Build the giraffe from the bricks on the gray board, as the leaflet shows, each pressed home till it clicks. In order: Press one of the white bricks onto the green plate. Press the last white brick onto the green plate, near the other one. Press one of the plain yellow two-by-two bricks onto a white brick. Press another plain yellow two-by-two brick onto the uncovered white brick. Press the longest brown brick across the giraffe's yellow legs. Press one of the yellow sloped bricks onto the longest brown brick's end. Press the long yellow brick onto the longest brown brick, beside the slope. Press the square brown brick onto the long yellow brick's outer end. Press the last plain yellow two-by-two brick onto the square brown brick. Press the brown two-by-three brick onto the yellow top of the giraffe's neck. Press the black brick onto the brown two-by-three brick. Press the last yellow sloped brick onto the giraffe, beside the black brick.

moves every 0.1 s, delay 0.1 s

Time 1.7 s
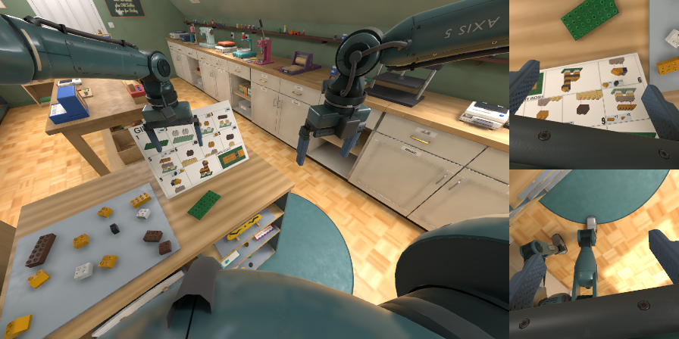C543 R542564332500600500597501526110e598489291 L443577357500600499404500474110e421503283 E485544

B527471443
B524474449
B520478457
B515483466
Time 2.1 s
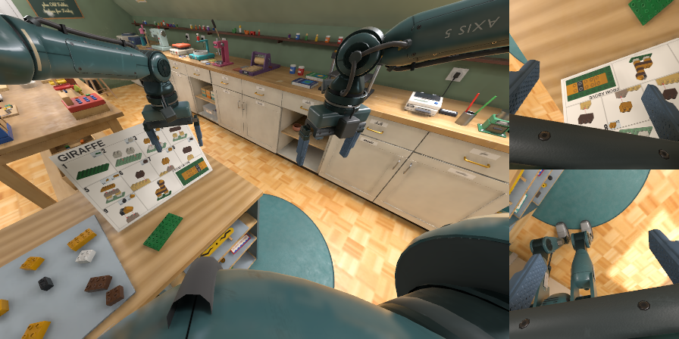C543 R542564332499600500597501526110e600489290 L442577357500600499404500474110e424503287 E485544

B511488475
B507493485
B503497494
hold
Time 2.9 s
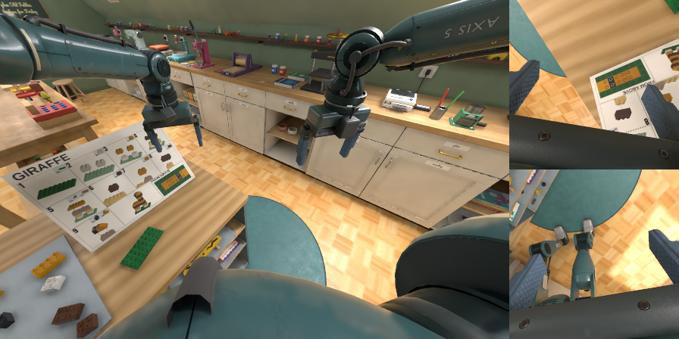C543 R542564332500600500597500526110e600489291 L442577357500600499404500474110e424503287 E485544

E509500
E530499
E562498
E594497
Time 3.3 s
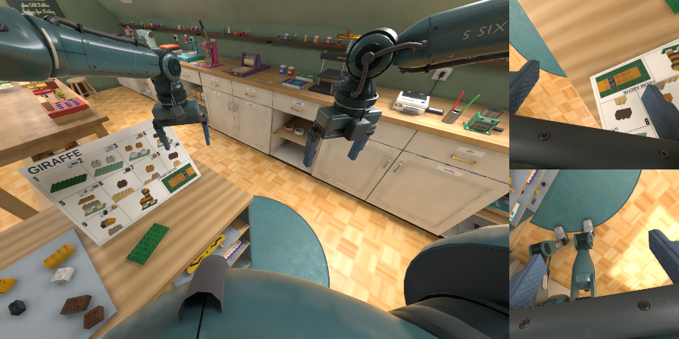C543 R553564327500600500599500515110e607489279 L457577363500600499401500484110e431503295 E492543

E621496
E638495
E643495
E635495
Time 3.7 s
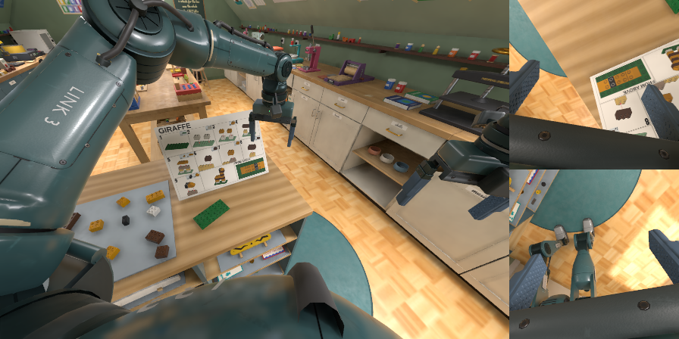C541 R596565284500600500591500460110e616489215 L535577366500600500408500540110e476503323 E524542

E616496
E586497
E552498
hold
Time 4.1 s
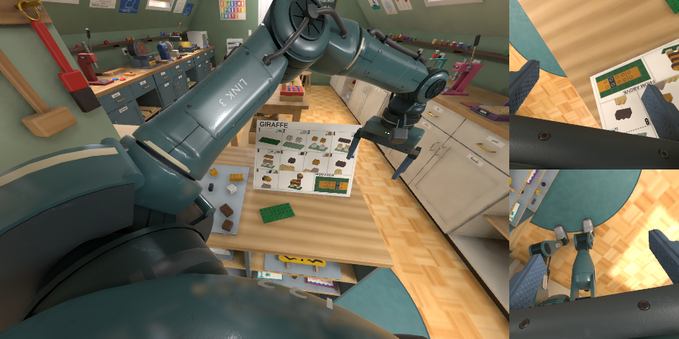C541 R610565239500600500566500425110e600489168 L588578339499600500433500574110e517503324 E549541

hold
hold
hold
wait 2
L492503503500500500460
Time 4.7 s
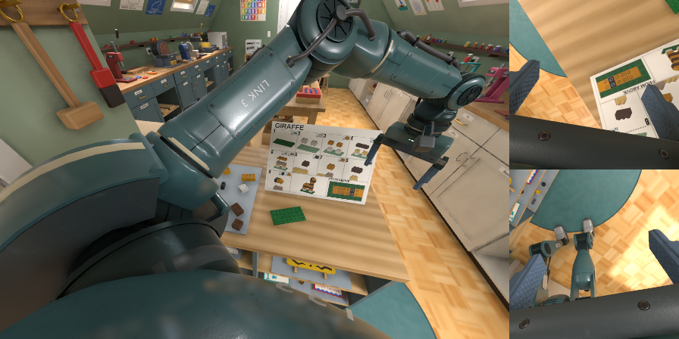C540 R611565236500600500564500423110e598489165 L591578336499600500436500576110e520503324 E550541

L483507507500500500460e484500517
L473511512500500500460e473504528
L464515515500501500460e465507534
L458516517500501500462e459511536
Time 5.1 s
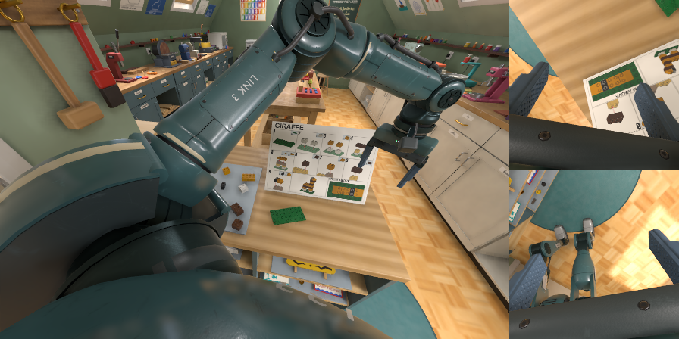C540 R611565236500600500564500423110e598489165 L582581340499600500436500577083e509504334 E550541

L456517518e455517535
L456517518500501500500e455521531
L455518519e453524527
L455518519
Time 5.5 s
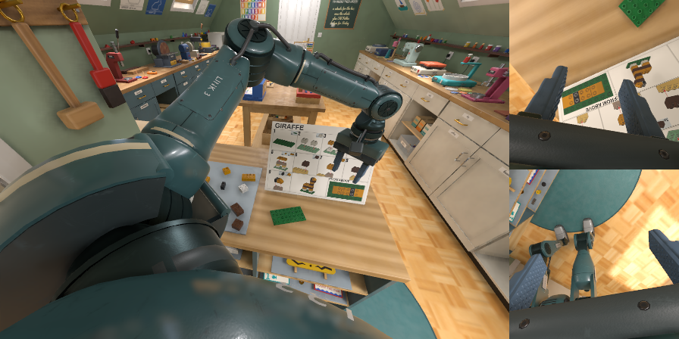C540 R611565236500600500564501423110e598490165 L563589347500600500437500578050e488513348 E550541

L455518518500501500500e457516514
L456517518e456518511
L456518518500501501500
L456517518
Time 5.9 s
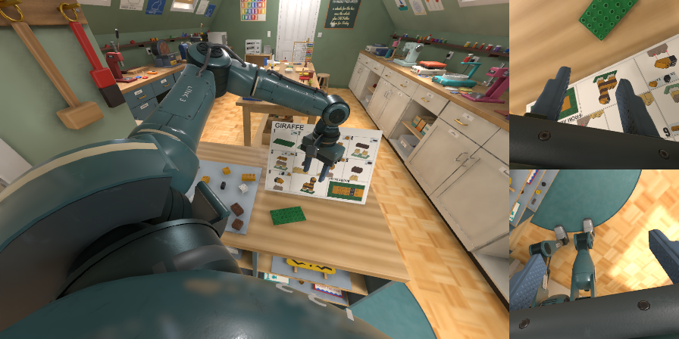C540 R611565236500600500564501423110e598489165 L543596355500600500438500579050e469520353 E550541

L455517518500501500500e457521502
L455518518e458521499
L455518518500501501500e460516495
L456518518e460517492
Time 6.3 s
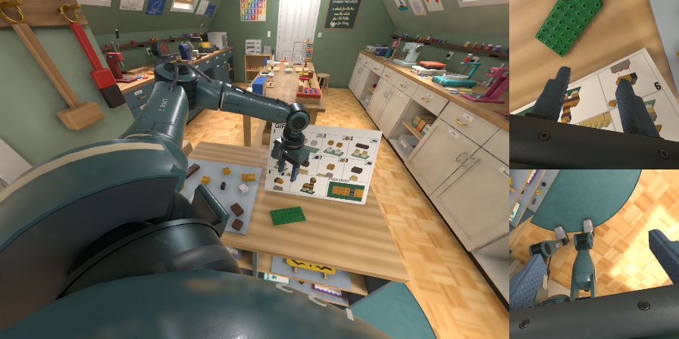C540 R611565236500600500564500423110e598490165 L523605363500600500439500579050e450529352 E550541

L456517518500501500500
L456517518
L458517517
L464515515500501501500
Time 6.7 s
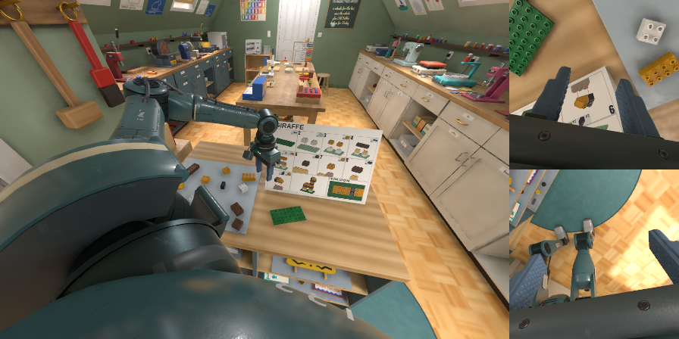C540 R611564236500600500564500423110e598489165 L503612371500600500440500580050e434535347 E550541

L470514513
L475514510
L478515509500500500500
L485516506
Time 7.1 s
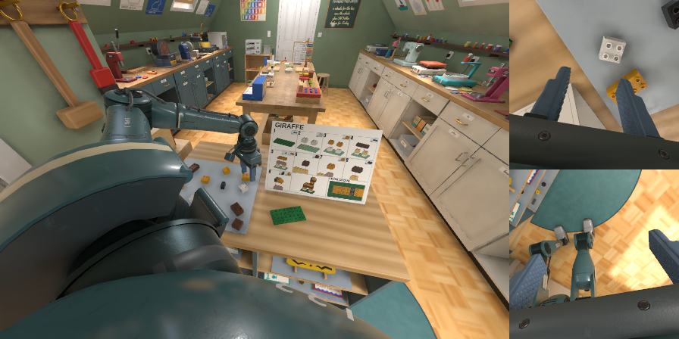C540 R611565236500600500564500423110e597489165 L490618376500600500441500581050e427538343 E550541

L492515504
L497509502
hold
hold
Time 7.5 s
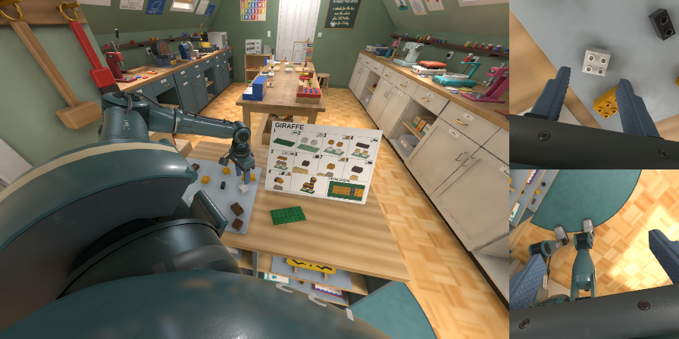C540 R611565236500600500564500423110e597489165 L487623377500600500441500581050e427538343 E550541

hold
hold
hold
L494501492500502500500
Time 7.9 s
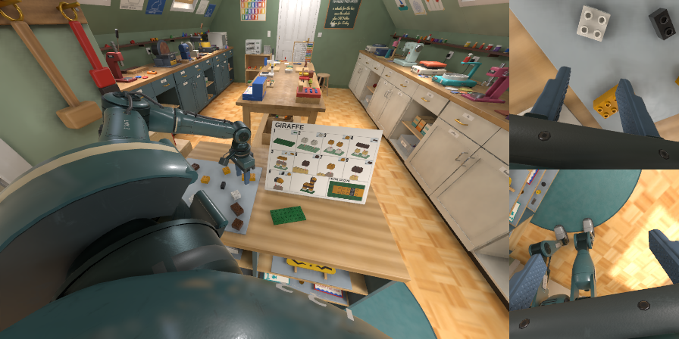C540 R611565236500600500564500423110e597489165 L487623377500600500441500581050e427538343 E550541

L488504485500504500500
L483507480500505500500
L482510479500505500500
L488515486500503500500
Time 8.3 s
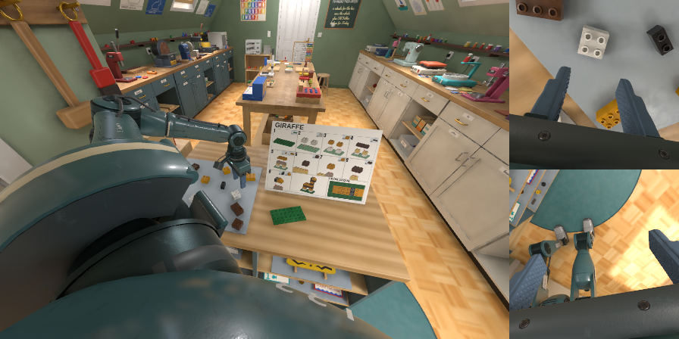C540 R611565236500600500564500423110e597489165 L481625371500600500446500584050e420540338 E550541

L496518495
L500520499
L500520500
L499518500
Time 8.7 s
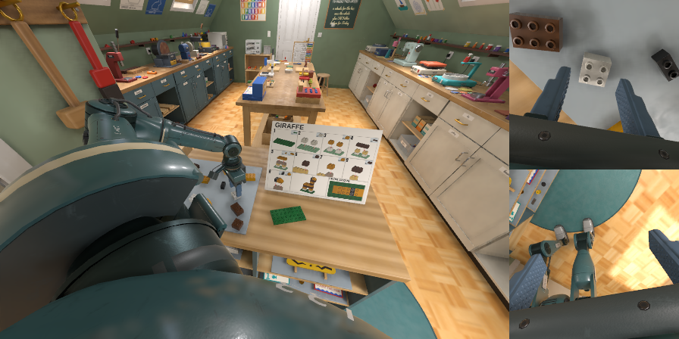C540 R611565236500600500564500423110e597489165 L479633368500600500448500585050e422540340 E550541

L500515500
L501509500
hold
hold
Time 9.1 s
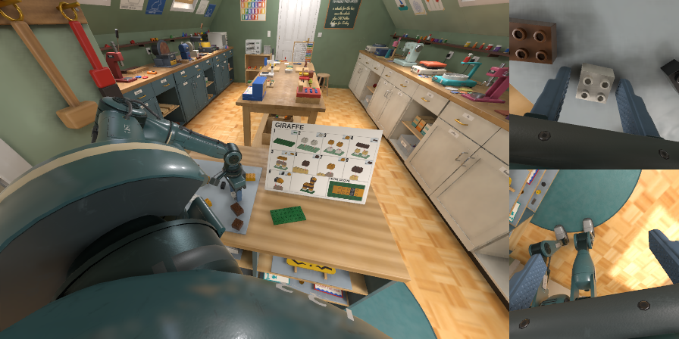C540 R611565236500600500564500423110e597489165 L479639368500600500448500585050e424540341 E550541

L500499500500500500460
L500500501500500500460
L500500501500500500460
L500500500500500500462
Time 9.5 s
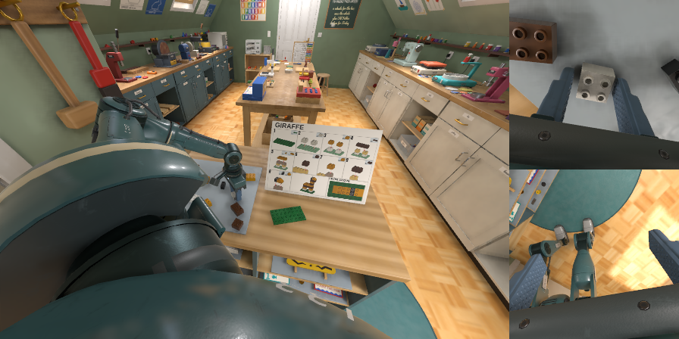C540 R611565236500600500564500423110e597489165 L479639368500600500448500585034e424540341 E550541

hold
hold
L500499500
L500492500
L500483499
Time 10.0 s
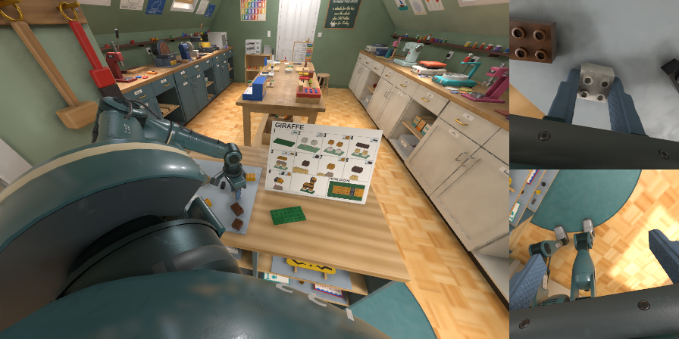C540 R611565236500600500564500423110e597489165 L479638368500600500448500585030e424540341 E550541

L503472497500501500500
L510466495500503500500
L523475488500506500500
L535486481500508500500
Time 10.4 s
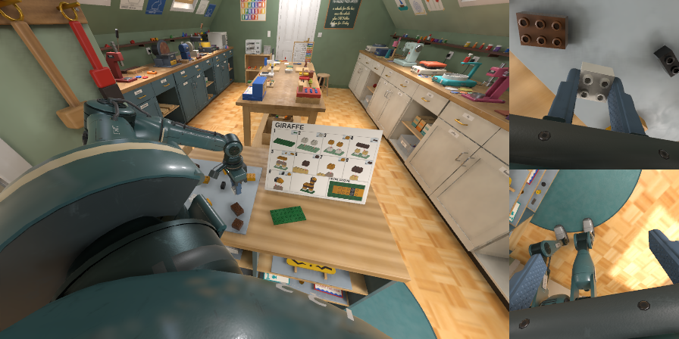C540 R611564236500600500564500423110e598489165 L483626366500600500450500587030e421540339 E550541

L542496478500510500500
L543501477500510500500
L544503477500510500500
L543503477500510500500
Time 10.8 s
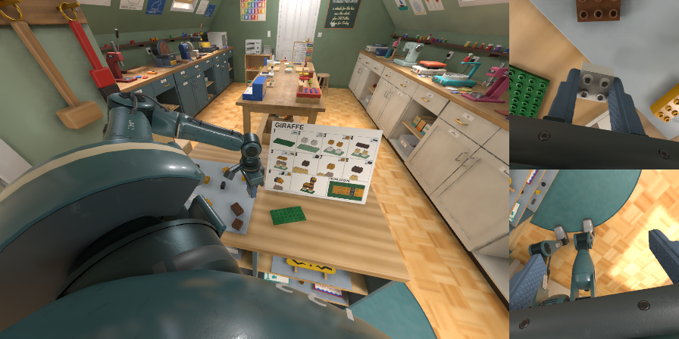C540 R611565236500600500564500423110e597489165 L501624357500600501464499593030e436538348 E550541

L541504478499510500500
L538505479499509500500
L531507483500507499500
L524508487500506499500
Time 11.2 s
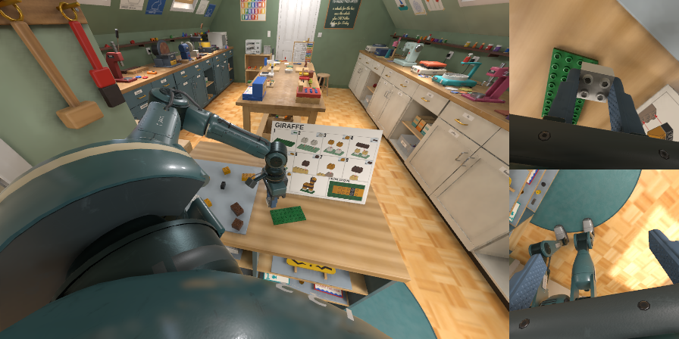C540 R611565236500600500564500423110e597489165 L519626347500600500478500597030e453539353 E550541

L516510492500504500500
L509512495500502500500
L503508498
L500503500
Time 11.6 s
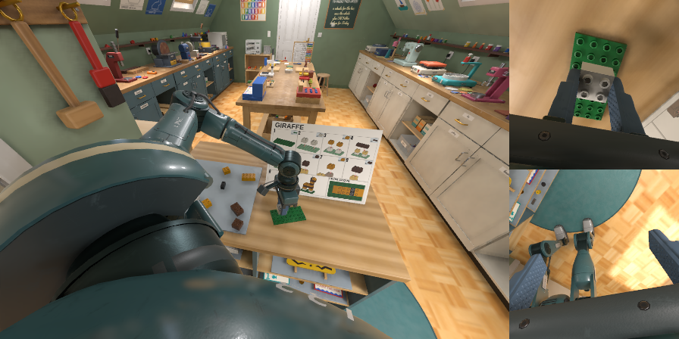C540 R611565236500600500564500423110e597489165 L525631344500600500483500598030e459541354 E550541

hold
hold
L499505501
L498510502
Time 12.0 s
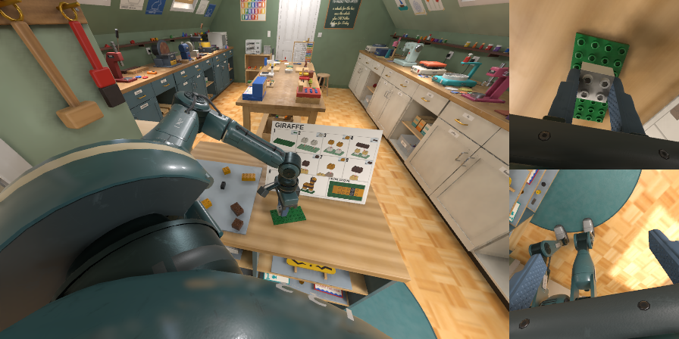C540 R611565236500600500564500423110e597489165 L524632344500600500482500598030e459542354 E550541

L498512501
L499511501e504502500
L500508501e504501500
L500505501e503501500
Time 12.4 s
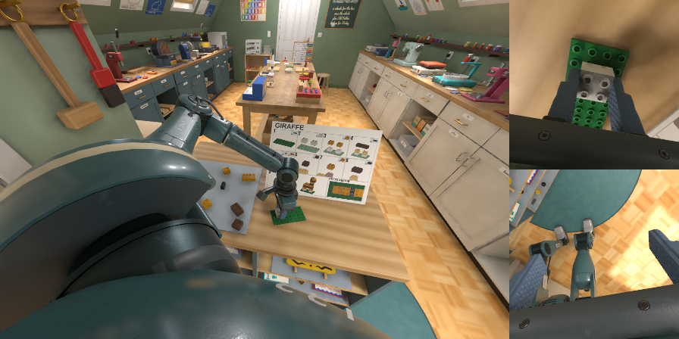C540 R611565236500600500564500423110e598490165 L524637345500600500482500598030e460544354 E550541

L500505500
L500505500
L500507499
L500509500
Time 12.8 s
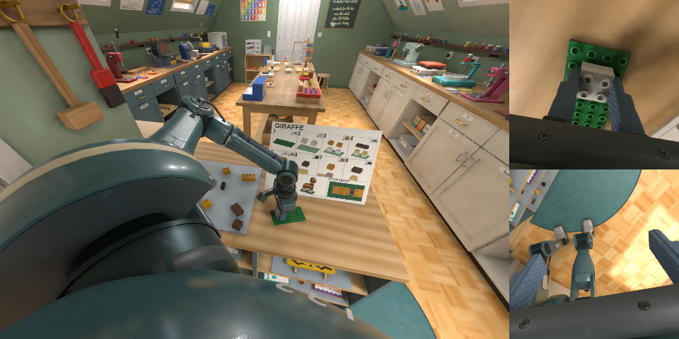C540 R611565236500600500564500423110e598490165 L524639345500600500482500598030e461544354 E550541

L500513500
L499516500
L499517500
L499516500
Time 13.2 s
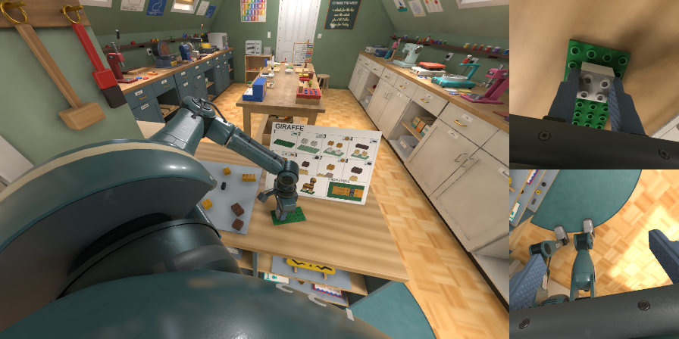C540 R611565236500600501564501423110e598490166 L525639346499600500482500598030e462545355 E550541

L499511500
L499505500
L499504500
hold
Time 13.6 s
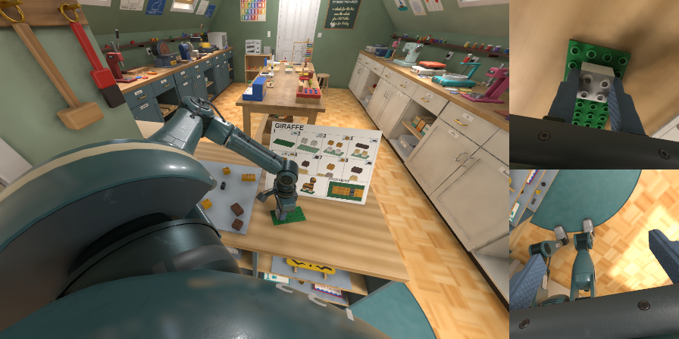C540 R611565236500600500564500423110e598489165 L524639345500600500482500598030e461544354 E550541

hold
hold
L500499500
L500495499
L500494500
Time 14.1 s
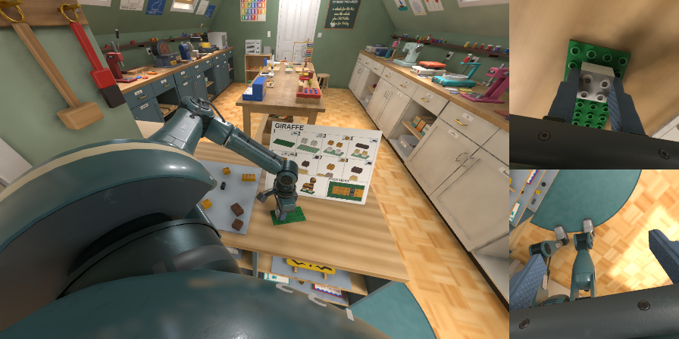C540 R611565236500600500564500423110e598489165 L524638345500600500482500598030e460544354 E550541

hold
L499500500500500499500
L500502500
L500505500
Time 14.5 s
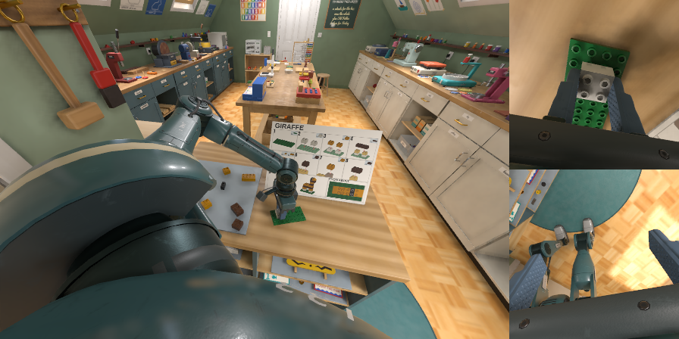C540 R611565236500600500564500423110e598489165 L524637345501600500482500598030e459544354 E550541

L500506500
L500507500
L500508500
L500511500
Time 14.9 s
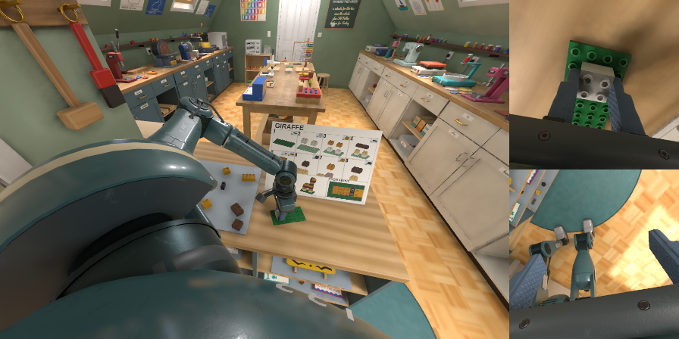C540 R611565236500600500564500423110e598489165 L524639345501600500482500598030e460545354 E550541

L500513500
hold
hold
L499506500
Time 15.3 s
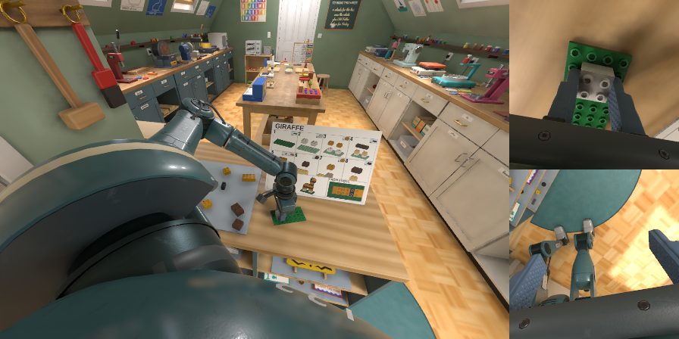C540 R611565236500600501564500423110e598490166 L524640345501600500482500598030e461545355 E550541

L499501500e501498500
L499499500e501497500
hold
hold
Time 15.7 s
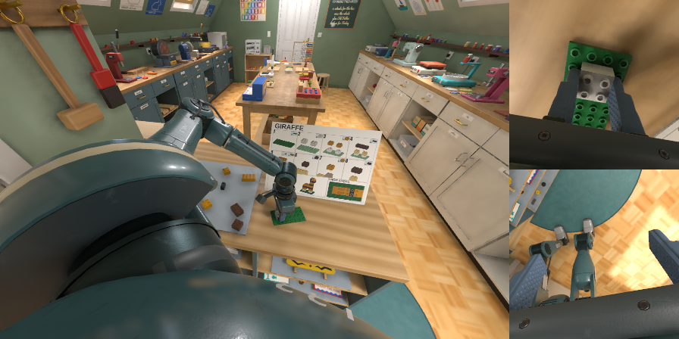C540 R611566236500600500564500423110e598490165 L524640345501600500482500598030e461545354 E550541

hold
L500500500500500500520
hold
hold
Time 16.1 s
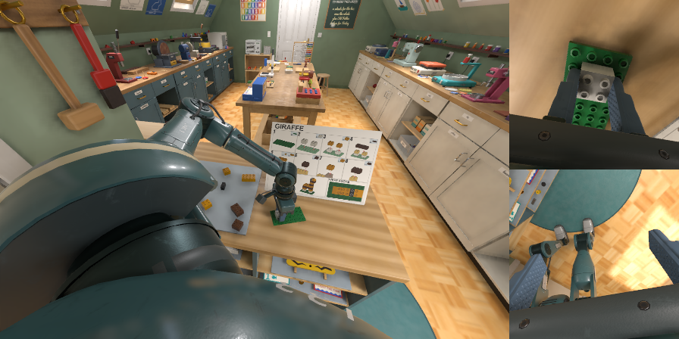C540 R611566236500600500564500423110e598490165 L524640345501600500482500598036e461545354 E550541

hold
L500499500
L500491500
L497482501
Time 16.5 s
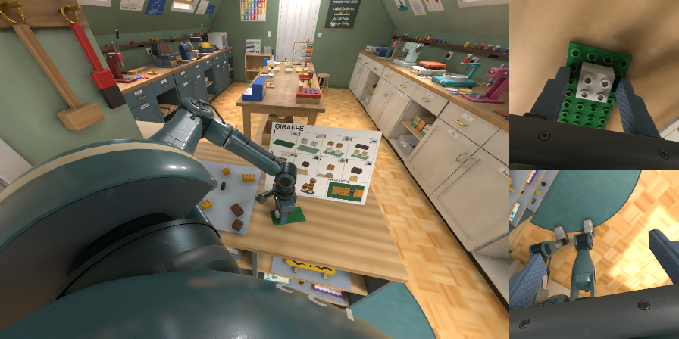C540 R611566236500600500564500423110e598490165 L524640345501600500482500598050e460544354 E550541

L484477504500503500500
L468477507500506501500
L456483509500508500500
L450490511500509500500
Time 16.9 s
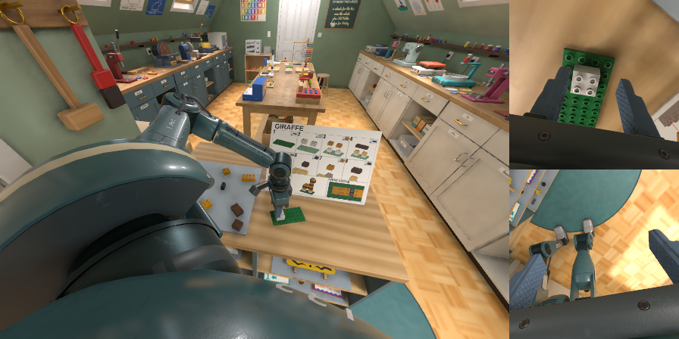C540 R611566236500600500564500423110e598490165 L514630347501600500488500599050e444540351 E550541

L448495512500510501500
L448496512500510501500
L447496511500510500500e450503468
L447495511500510500500e453504463
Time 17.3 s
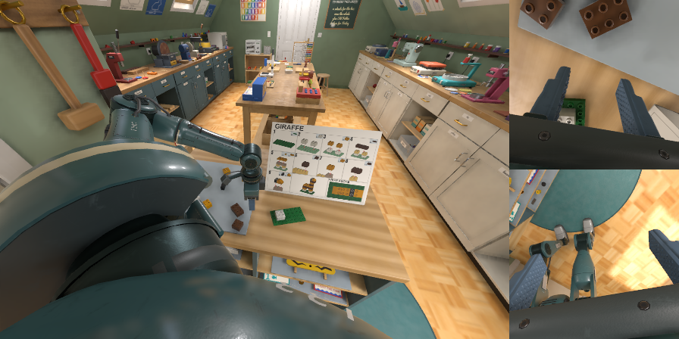C540 R611566236500600500564500423110e598490165 L491627352501600500503500600050e421540339 E550541

L448495511500510501500e460504464
L448497512500510501500e465503463
L448498512500510501500e470502464
L448498511500510501500e475502465
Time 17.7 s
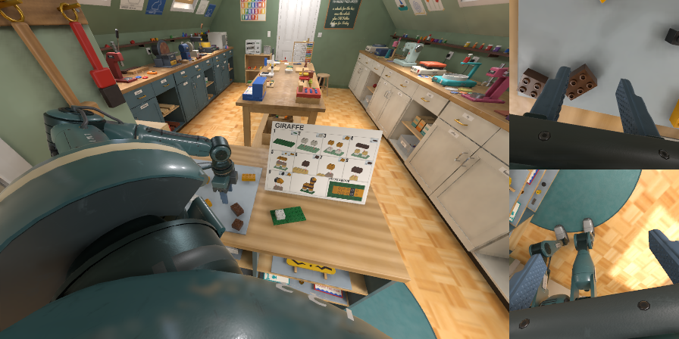C540 R611565236500600500564500423110e598490165 L468625357501600500518500598050e405541322 E550541

L448498511500510501500e480498469
L450500511500510500500e484498472
L456503510500508500500
L466506508500506500500
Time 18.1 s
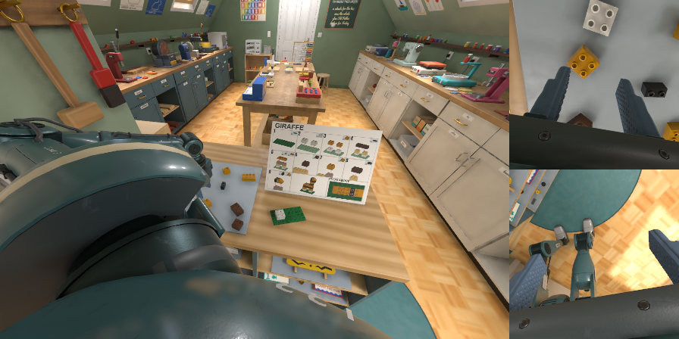C540 R611565236500600500564500423110e598489165 L445624361500600500533500595050e397541309 E550541

L478510506501505501500
L488513503
L495509501
hold
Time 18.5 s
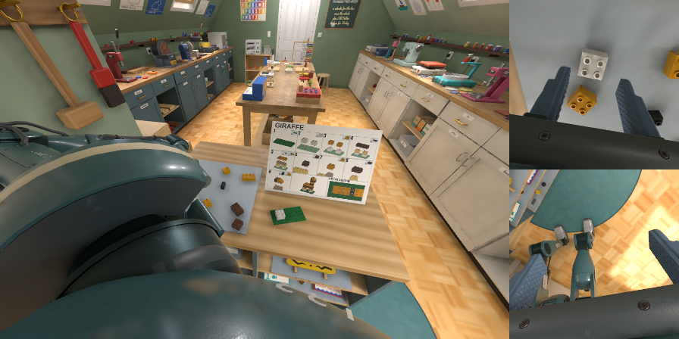C540 R611565236500600500564500423110e597489165 L437628363500600500538500593050e397540309 E550541

hold
hold
L501507499
L501514498
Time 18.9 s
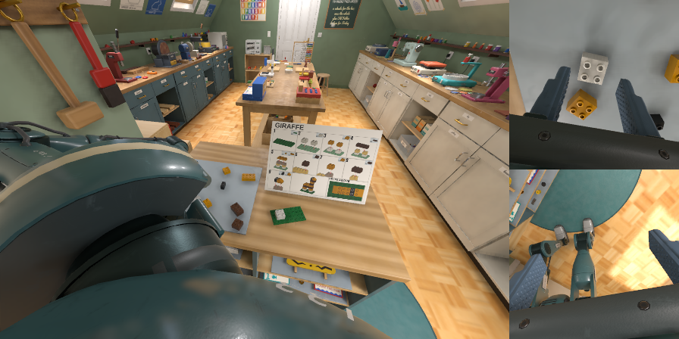C540 R611565236500600500564500423110e597489165 L437630363500600500538500593050e397540309 E550541

L501516499e504504507
L501516499e504505507
L501515500e503502506
L500512500e502502504
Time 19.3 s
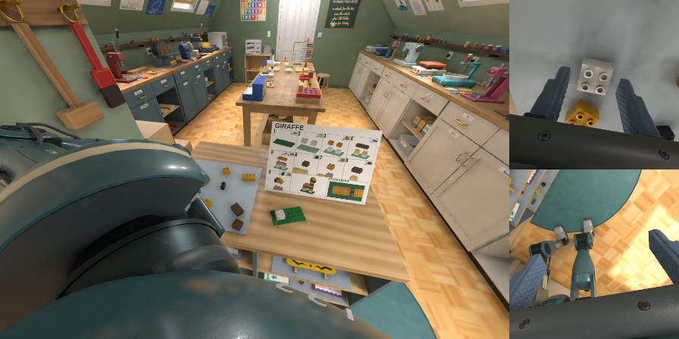C540 R611565236500600500564500423110e598489165 L437636362500600500538500593050e398541311 E550541

L499506500
L500502500
hold
L500500500500501500460
L500500500500501500460
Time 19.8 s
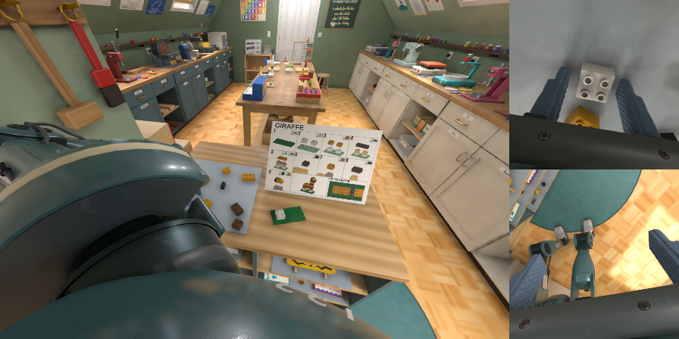C540 R611565236500600500564500423110e597489165 L437639362500600500538500593050e399542313 E550541

L500500500500500500460
hold
L500500500500500500460
L500500500500500500464
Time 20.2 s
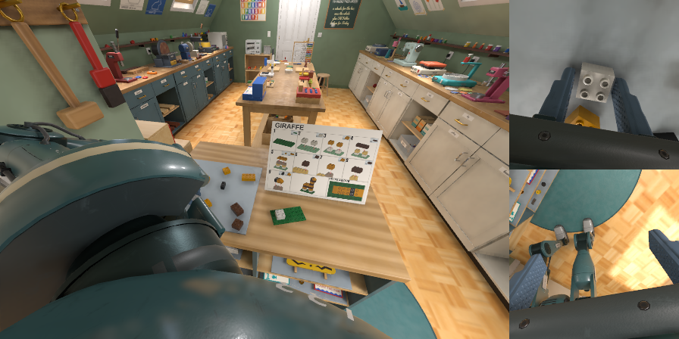C540 R611565236500600500564500423110e598489165 L437639362500600500538500592032e399542313 E550541

hold
hold
L500498500
L500490500
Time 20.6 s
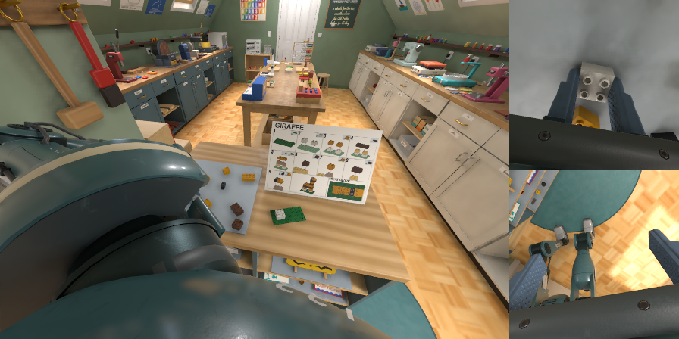C540 R611565236500600500564500423110e598489165 L437638362500600500538500592030e399542313 E550541

L502481499
L511472498499498500500
L522467497499496500500
L536476494500494500500e504503507
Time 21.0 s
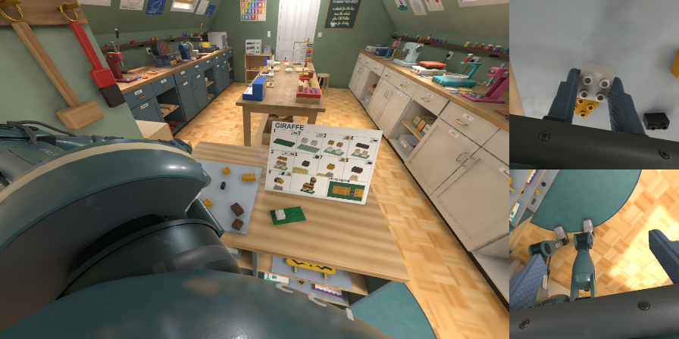C540 R611565236500600500564500423110e598489165 L442627362500600500536500593030e398540310 E550541

L548488492500492500500
L554496492500492500500
L554500492500492500500
L555502492499491499500
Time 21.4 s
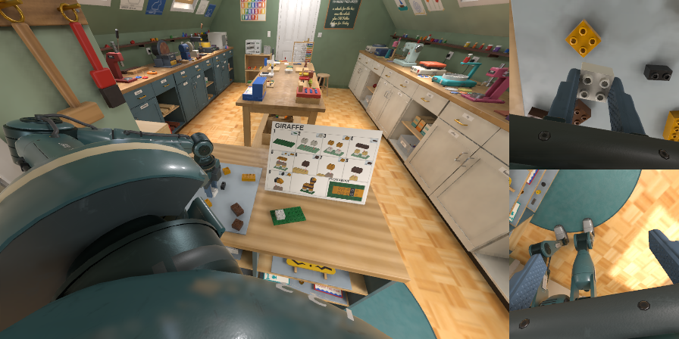C540 R611565236500600500564500423110e598489165 L464624358499600500524500597030e405541322 E550541

L555502492499491499500
L554502492500492499500
L554502492500492499500
L554502491500491500500
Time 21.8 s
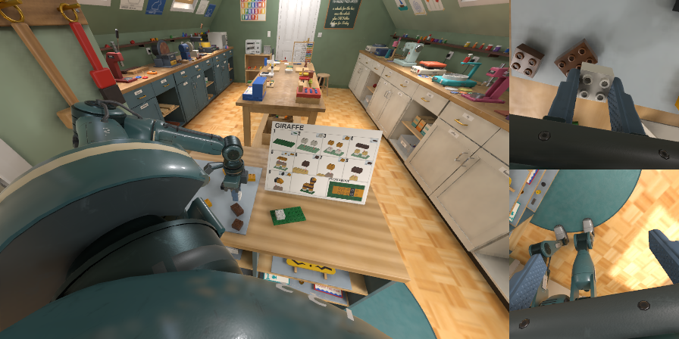C540 R611565236500600500564500423110e598489165 L489625355500600500511500599030e422540339 E550541

L554502491500491500500
L554502492500491499500e552497526
L554503492500491499500e554496521
L554502492500492499500e554497516
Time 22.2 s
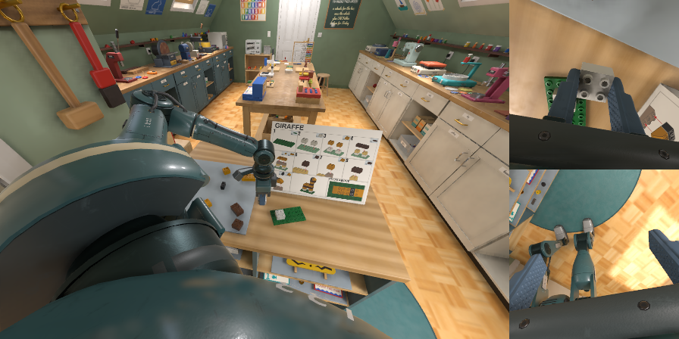C540 R611565236500600500564500423110e598489165 L513626351500600500498500600030e445538351 E550541

L551503492500492500500
L544504493500493500500
L536506494500494499500
L530509495500495499500
